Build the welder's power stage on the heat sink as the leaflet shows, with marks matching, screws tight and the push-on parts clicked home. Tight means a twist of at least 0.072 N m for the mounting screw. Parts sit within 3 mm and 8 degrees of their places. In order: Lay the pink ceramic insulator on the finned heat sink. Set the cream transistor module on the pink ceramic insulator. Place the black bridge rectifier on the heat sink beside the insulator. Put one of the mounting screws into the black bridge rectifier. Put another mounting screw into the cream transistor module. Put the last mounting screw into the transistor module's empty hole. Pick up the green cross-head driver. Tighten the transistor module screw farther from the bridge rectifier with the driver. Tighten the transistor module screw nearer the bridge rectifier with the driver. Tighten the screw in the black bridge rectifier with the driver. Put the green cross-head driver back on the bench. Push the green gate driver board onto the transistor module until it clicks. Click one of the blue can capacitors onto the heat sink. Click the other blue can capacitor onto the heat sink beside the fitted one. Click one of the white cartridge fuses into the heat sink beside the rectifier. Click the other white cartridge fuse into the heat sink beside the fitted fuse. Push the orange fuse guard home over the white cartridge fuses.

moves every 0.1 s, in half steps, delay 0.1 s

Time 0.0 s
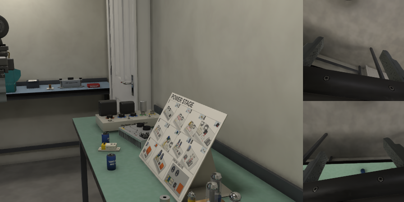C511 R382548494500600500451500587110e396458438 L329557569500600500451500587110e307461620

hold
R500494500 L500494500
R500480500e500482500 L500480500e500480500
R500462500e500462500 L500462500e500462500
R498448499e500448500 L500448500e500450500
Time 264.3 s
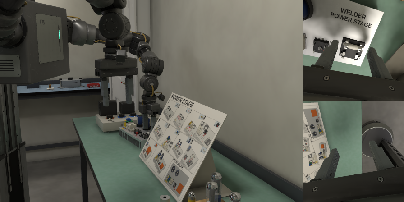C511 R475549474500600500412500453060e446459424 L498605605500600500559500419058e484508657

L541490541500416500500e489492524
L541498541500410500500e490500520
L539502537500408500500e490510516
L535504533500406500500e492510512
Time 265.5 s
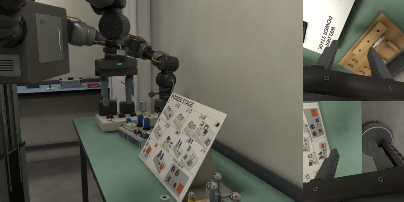C511 R475549474500600500412500453060e446459424 L518606624500600500562500578058e479513663

L535508531500408498500
L535512535500408498500
L537520539500406500500
L539526537500410500500
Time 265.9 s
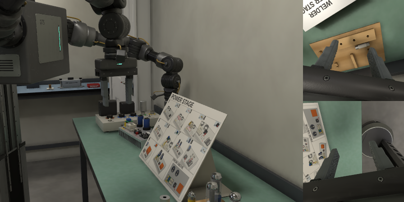C511 R475549474500600500412500453060e446459424 L525609631500600500505500600058e479516662

L529534529500428500500
L520538516500452498500
L508528508500476500500
hold
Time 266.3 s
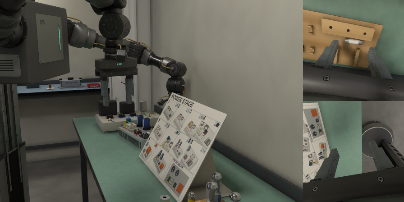C511 R475549474500600500412500453060e446459424 L530615635500600500469500595058e480521658

hold
hold
hold
L500512500502500498490
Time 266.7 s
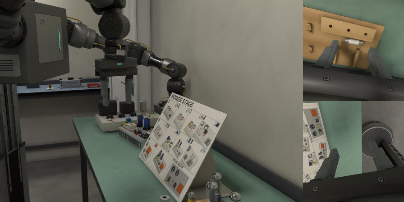C511 R475549474500600500412500453060e446459424 L530615635500600500468500595058e480521658

L500524500
L500532498500500500500
L502526500
L500516500
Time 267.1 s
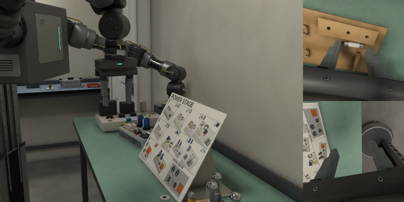C511 R475549474500600500412500453060e446459424 L530620635500600500468500595048e480524656

hold
hold
L500500500500500500460
L500500500500500500460
L500500500500500500460
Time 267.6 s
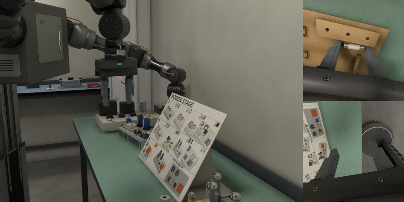C511 R475549474500600500412500453060e446459424 L530621635500600500468500595047e480525656

L500500500500500500490
L500500500500500500490
L500500500500500500490
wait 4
L500478500500504500500
L498454498500514500500e500466522
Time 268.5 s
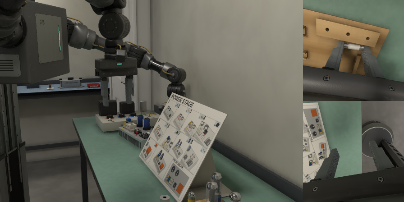C511 R475549474500600500412500453060e446459424 L530620635500600500469500595037e480524656

L494430494498540498500
L486422488496564500500
L478426480494582500500
L471438473496588502500
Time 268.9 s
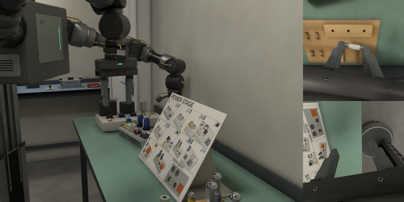C511 R475549474500600500412500453060e446459424 L528606633501600498505502600037e479515663

L463454467496588502500
L461464463496588504500e504458508
L459476463496588504500e506458502
L459482463496588504500e510464494
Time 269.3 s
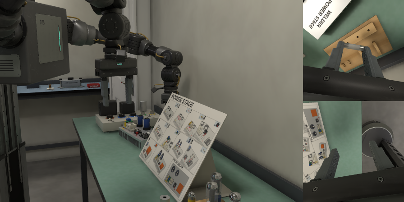C511 R475549474500600500412500453060e446459424 L522599627498600496554505584037e479510665

L457488463496588504500e510476490
L457492463496588504500e516472482
L457496465498588506500e517472476
L457500465498588506500e519478470
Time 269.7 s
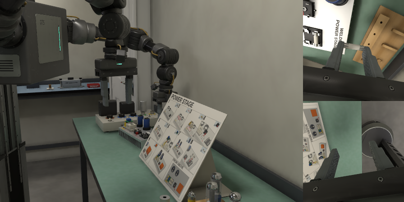C511 R475549474500600500412500453060e446459424 L512597619492600497594509532037e482502662

L457500463500588506500
L457502463500588506500
L455504463502588506500
L455504463502588506500
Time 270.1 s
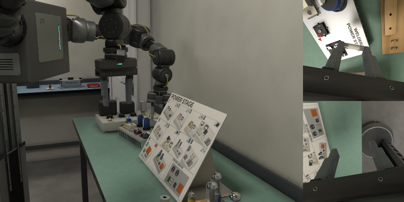C511 R475549474500600500412500453060e447459424 L504598612488599503596512475037e486500656

L453506461502588504500
L451508459502586504500
L449516457502582504500e521504440
L451524457504576504500e519510438
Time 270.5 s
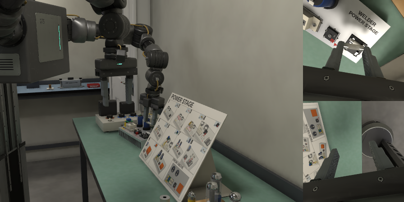C511 R475549474500600500412500453060e446459424 L495600604489599511566516427037e489500646

L465534469502554502500e513518450
L480536482502532502500
L492526496500514502500
L500512500
